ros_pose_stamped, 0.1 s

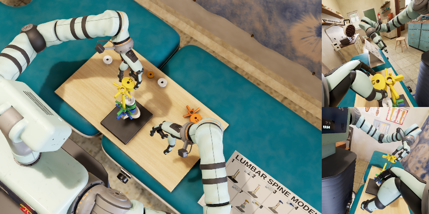R 331 -197 1015, -46 12 -88, 26 97 0, 39, tips 13 4 105, 13 75 105, 5 36 63. L 421 2 1035, -45 -9 -89, -19 98 0, 26, tips 13 -12 105, 13 -64 105, 5 -38 53. Camera -39 -423 2339, 33 21 -92, 62 -78 4
right_pose: {position: {x: 0.3310, y: -0.1970, z: 1.0146}, orientation: {x: -0.127, y: -0.961, z: -0.033, w: 0.243}}
right_gripper: {position: 0.0394}
right_thumb: {thumb_x: 0.0127, thumb_y: 0.0035, thumb_z: 0.1046}
right_index: {index_x: 0.0129, index_y: 0.0748, index_z: 0.1055}
right_middle: {middle_x: 0.0052, middle_y: 0.0364, middle_z: 0.0625}
left_pose: {position: {x: 0.4208, y: 0.0017, z: 1.0347}, orientation: {x: 0.092, y: -0.967, z: 0.024, w: 0.237}}
left_gripper: {position: 0.0262}
left_thumb: {thumb_x: 0.0127, thumb_y: -0.0123, thumb_z: 0.1047}
left_index: {index_x: 0.0129, index_y: -0.0644, index_z: 0.1052}
left_middle: {middle_x: 0.0054, middle_y: -0.0378, middle_z: 0.0530}

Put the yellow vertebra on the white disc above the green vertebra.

right_pose: {position: {x: 0.3310, y: -0.1969, z: 1.0146}, orientation: {x: -0.127, y: -0.961, z: -0.032, w: 0.243}}
right_thumb: {thumb_x: 0.0127, thumb_y: 0.0036, thumb_z: 0.1046}
right_index: {index_x: 0.0129, index_y: 0.0750, index_z: 0.1055}
right_middle: {middle_x: 0.0052, middle_y: 0.0364, middle_z: 0.0621}
left_pose: {position: {x: 0.4212, y: 0.0014, z: 1.0283}, orientation: {x: 0.092, y: -0.967, z: 0.024, w: 0.237}}
left_gripper: {position: 0.0112}
left_thumb: {thumb_x: 0.0136, thumb_y: -0.0230, thumb_z: 0.1035}
left_index: {index_x: 0.0139, index_y: -0.0534, index_z: 0.1037}
left_middle: {middle_x: 0.0054, middle_y: -0.0378, middle_z: 0.0529}
